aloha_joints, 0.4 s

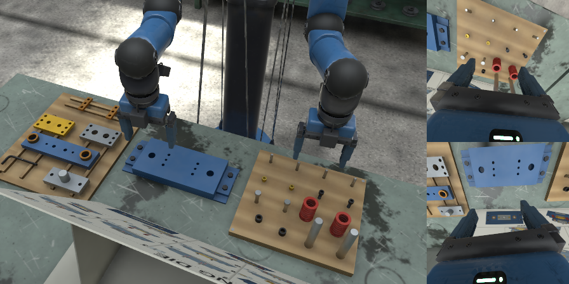R joints -10 26 86 0 -112 10, 572 -128 186, 0 0 -100, 0 100 0, 94. L joints 6 15 98 0 -111 -6, 523 260 166, 3 0 -100, 1 100 0, 94. Torso joints 845. Base. Camera 1111 138 842, -64 -14 -75, -22 98 1
[0.103, 0.265, 1.711, 0.004, -1.943, -0.109, 1.00, -0.177, 0.448, 1.498, 0.000, -1.946, 0.177, 1.00, 0.845, 0.000, 0.000, 0.000]

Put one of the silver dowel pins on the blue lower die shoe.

[-0.019, 0.049, 1.817, 0.005, -1.747, -0.020, 0.32, -0.177, 0.448, 1.497, 0.000, -1.946, 0.177, 1.00, 0.845, 0.000, 0.000, 0.000]
